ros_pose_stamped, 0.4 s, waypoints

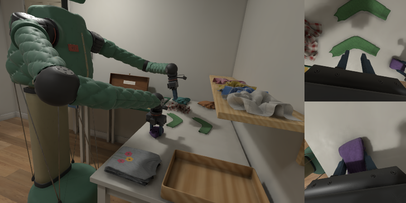R 702 10 794, 3 20 -98, 99 -17 0, 46. L 744 314 953, 26 0 -97, 0 -100 0, 36. Base. Camera 931 -849 1213, -29 92 -25, 94 32 8
right_pose: {position: {x: 0.7018, y: 0.0099, z: 0.7939}, orientation: {x: -0.761, y: -0.641, z: -0.076, w: 0.067}}
right_gripper: {position: 0.0456}
left_pose: {position: {x: 0.7439, y: 0.3135, z: 0.9534}, orientation: {x: -0.991, y: -0.001, z: -0.131, w: 0.001}}
left_gripper: {position: 0.0362}
base: {forward: 0.0000, left: 0.0000, turn_left: 0.000}

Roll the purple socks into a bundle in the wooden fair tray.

right_pose: {position: {x: 0.7017, y: 0.0100, z: 0.7928}, orientation: {x: -0.766, y: -0.635, z: -0.075, w: 0.067}}
right_gripper: {position: 0.0365}
